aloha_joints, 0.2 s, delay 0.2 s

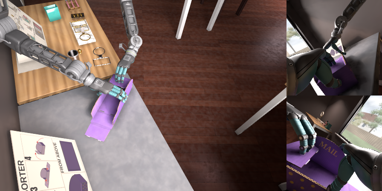R joints -3 19 -41 90 9 -17 4, 424 -14 836, 27 22 -94, 73 58 35, 96, tips 15 -37 105, 22 130 107, 4 130 108, -13 131 105. L joints -27 14 -14 92 -77 33 69, 323 80 827, 35 -43 -83, -53 64 -55, 55, tips 15 -12 124, 21 -81 125, 4 -83 126, -13 -82 121. Torso joints 544. Base. Camera 924 -209 1607, -46 36 -81, 53 84 7
[-0.468, 0.239, -0.242, 1.601, -1.348, 0.576, 1.207, 0.58, 0.015, -0.012, 0.124, 0.021, -0.081, 0.125, 0.004, -0.083, 0.126, -0.013, -0.082, 0.121, -0.058, 0.334, -0.714, 1.565, 0.165, -0.305, 0.065, 1.00, 0.015, -0.037, 0.105, 0.022, 0.130, 0.107, 0.004, 0.130, 0.108, -0.013, 0.131, 0.105, 0.544, 0.000, 0.000, 0.000]

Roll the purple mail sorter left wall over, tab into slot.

[-0.422, 0.338, -0.367, 1.654, -1.672, 0.426, 1.609, 0.50, 0.015, -0.019, 0.124, 0.021, -0.081, 0.125, 0.004, -0.083, 0.125, -0.013, -0.073, 0.121, -0.058, 0.335, -0.718, 1.546, 0.166, -0.278, 0.062, 1.00, 0.015, -0.036, 0.106, 0.022, 0.127, 0.109, 0.004, 0.130, 0.108, -0.013, 0.131, 0.104, 0.544, 0.000, 0.000, 0.000]
